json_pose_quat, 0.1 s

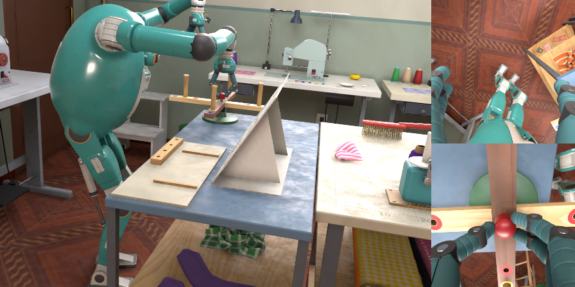R 461 -87 932, -1 0 -100, -96 28 1, 19, tips 0 -18 144, 12 18 146, -12 19 146. L 353 328 1076, 0 1 -100, 59 -81 -1, 126, tips 0 75 145, 12 -74 147, -12 -74 147. Base. Camera 280 -1950 1325, 9 95 -31, 100 -7 7
{"right": {"position": [0.461, -0.087, 0.932], "rotation": [0.004, 0.600, -0.800, -0.001], "gripper": 0.019, "thumb": [0.000, -0.018, 0.144], "index": [0.012, 0.018, 0.146], "middle": [-0.012, 0.019, 0.146]}, "left": {"position": [0.353, 0.328, 1.076], "rotation": [0.003, -0.951, -0.309, 0.000], "gripper": 0.126, "thumb": [0.000, 0.075, 0.145], "index": [0.012, -0.074, 0.147], "middle": [-0.012, -0.074, 0.147]}, "base": [0.000, 0.000, 0.000]}

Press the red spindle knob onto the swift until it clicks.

{"right": {"position": [0.461, -0.087, 0.923], "gripper": 0.004, "thumb": [0.000, -0.007, 0.140], "index": [0.012, 0.011, 0.144], "middle": [-0.012, 0.008, 0.142]}}
